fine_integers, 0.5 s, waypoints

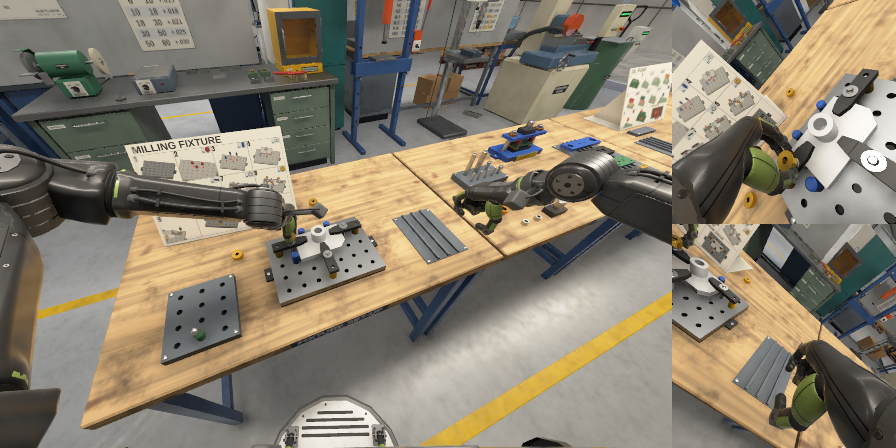R 491 -332 165, 0 0 -100, 91 42 0, 21, tips 16 21 106, 17 72 108, 6 44 74, -10 40 66, -21 39 60. L 519 115 92, -1 1 -100, -100 -4 1, 24, tips 16 -27 124, 23 -66 125, 6 -66 125, -10 -40 61, -21 -40 55. Base. Head -1 46. Camera 104 -3 570, 69 -1 -72, -2 -100 0
49124,-33248,16486,16942,26452,71,2148,1644,2149,10615,1694,7214,10793,635,4380,7402,-955,4014,6566,-2136,3908,5985,51862,11522,9172,-22659,21697,195,2432,1642,-2676,12434,2310,-6571,12497,556,-6643,12548,-1001,-3982,6139,-2081,-3993,5536,0,0,0,-177,8041

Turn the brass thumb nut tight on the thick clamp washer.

49133,-33278,16520,16937,26443,62,2126,1670,2187,10686,1696,7218,10788,636,4381,7413,-957,4017,6566,-2121,3909,5999,51781,11634,9089,-13164,28545,95,907,1608,-4061,12106,2310,-6012,12402,569,-5885,12329,-996,-4078,5682,-2126,-4122,5215,-5,2,1,-179,8041
